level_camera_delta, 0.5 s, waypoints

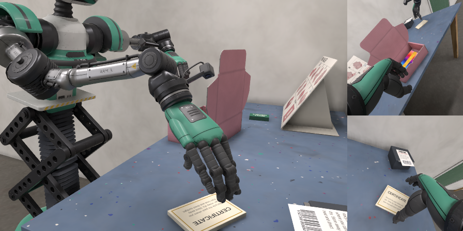R 65 226 444, 11 99 5, 56 -2 -83, 96, tips 15 -14 122, 21 108 123, 4 108 125, -13 108 121, -28 104 102. L 1 153 1072, 5 100 -8, -54 10 84, 30, tips 15 -24 125, 21 -69 126, 4 -70 125, -12 -69 121, -28 -71 109. Base. Camera 1089, 0 25 97, 100 -1 0

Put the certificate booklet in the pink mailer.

R501573497500500499500t500500501i500500500m500500500l499502499 L500500500500500500499t500500500m500500500r500500500l500501500 B500500500
